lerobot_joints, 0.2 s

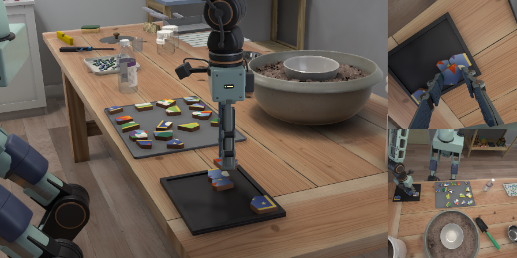R joints 21 52 -2 93 3 35 -22, 520 -206 71, 0 0 -100, 6 100 0, 45. Torso joints 270. Base. Camera 359 -1178 510, 9 93 -37, 99 -11 -3
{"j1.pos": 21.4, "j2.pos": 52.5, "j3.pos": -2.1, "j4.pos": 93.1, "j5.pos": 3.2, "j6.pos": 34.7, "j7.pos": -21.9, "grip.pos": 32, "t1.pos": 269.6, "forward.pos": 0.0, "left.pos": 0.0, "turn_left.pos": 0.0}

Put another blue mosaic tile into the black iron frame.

{"j1.pos": 24.8, "j2.pos": 56.1, "j3.pos": -3.6, "j4.pos": 86.3, "j5.pos": 5.2, "j6.pos": 37.3, "j7.pos": -20.5, "grip.pos": 27, "t1.pos": 269.8, "forward.pos": 0.0, "left.pos": 0.0, "turn_left.pos": 0.0}
